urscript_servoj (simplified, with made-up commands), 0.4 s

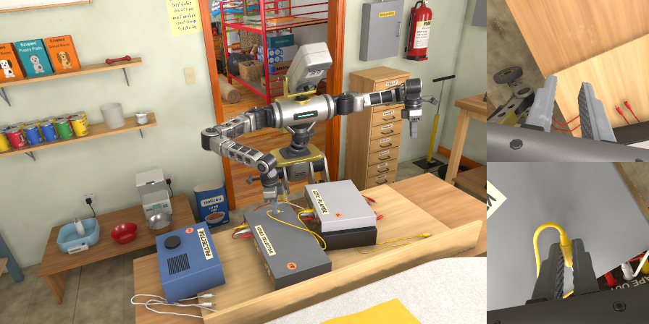R joints 95 56 -101 97 -85 78 153, 471 -263 123, 4 10 -99, -93 38 0, 11. L joints 91 88 -65 119 -84 106 -87, 342 402 273, 16 5 -99, 88 -46 13, 24. Torso joints 399. Base. Camera 1487 -514 897, -88 13 -47, 19 98 -10
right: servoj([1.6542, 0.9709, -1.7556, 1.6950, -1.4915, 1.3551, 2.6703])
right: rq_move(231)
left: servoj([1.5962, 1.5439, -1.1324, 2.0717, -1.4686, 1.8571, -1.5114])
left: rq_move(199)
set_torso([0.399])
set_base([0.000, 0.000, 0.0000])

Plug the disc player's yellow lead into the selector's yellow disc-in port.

right: servoj([1.7104, 1.3137, -1.7697, 1.7941, -1.4641, 1.4385, 2.2287])
right: rq_move(254)
left: servoj([1.5994, 1.5407, -1.1296, 2.0687, -1.4665, 1.8637, -1.5109])
set_torso([0.397])
set_base([0.000, 0.000, -0.0005])
